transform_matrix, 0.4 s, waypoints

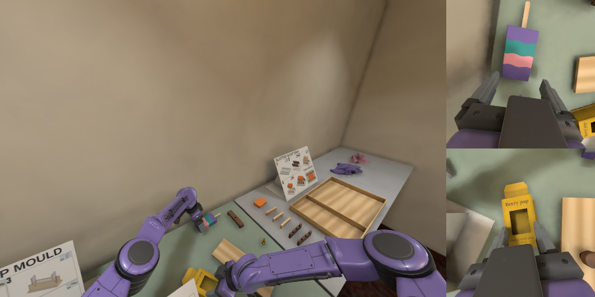R 447 46 911, 21 54 -81, 93 -36 0, 55. L 708 156 914, 14 -17 -98, -77 -63 0, 88. Base. Camera 142 3 1587, 92 3 -39, 4 -100 0
right matrix: 0.291 0.934 0.207 0.447 0.760 -0.357 0.543 0.046 0.581 0.000 -0.814 0.911; gripper: 0.055
left matrix: 0.619 -0.773 0.137 0.708 -0.755 -0.634 -0.167 0.156 0.216 0.000 -0.976 0.914; gripper: 0.088
base: 0.000 0.000 0.000

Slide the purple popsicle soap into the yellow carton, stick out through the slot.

right matrix: 0.295 0.934 0.200 0.446 0.767 -0.357 0.534 0.047 0.570 -0.004 -0.822 0.906
left matrix: 0.585 -0.775 0.237 0.717 -0.718 -0.631 -0.293 0.160 0.377 0.002 -0.926 0.905
